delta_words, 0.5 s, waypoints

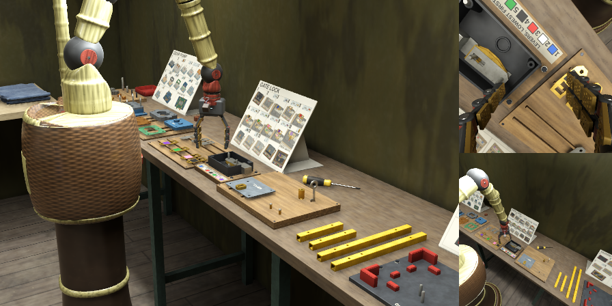R -72 714 2149, -1 100 0, -98 -1 20, 93. Base. Camera 801, 0 33 94, 100 1 0

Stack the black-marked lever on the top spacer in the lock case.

R left 60 down 17 away 32 ccw 38 B500500500
